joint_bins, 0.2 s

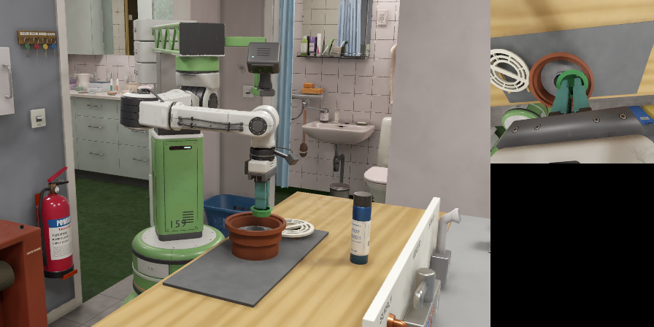R joints 42 93 -93 105 -89 87 11, 756 85 164, 1 0 -100, 79 -61 1, 11. Torso joints 308. Base. Camera 2078 -364 591, -93 28 -22, 29 96 1

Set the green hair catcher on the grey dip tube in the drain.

134 124 122 147 121 123 138 24 128 128 128 128
